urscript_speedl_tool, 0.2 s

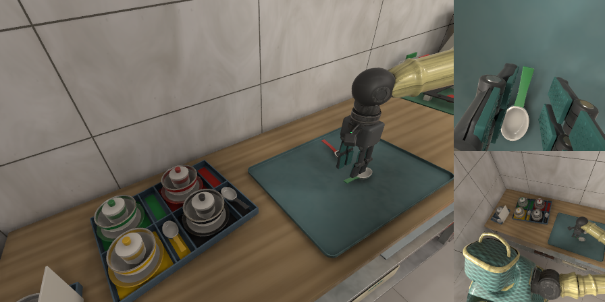R 307 473 518, -1 100 0, -48 0 88, 34. Base. Camera 559, -6 59 80, 99 11 0

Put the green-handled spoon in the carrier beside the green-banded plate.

speedl(in_tool([-0.047, -0.017, 0.032, -0.02, -0.01, -0.19]), a=5)
rq_move(178)
set_base([0.000, 0.000, 0.00])
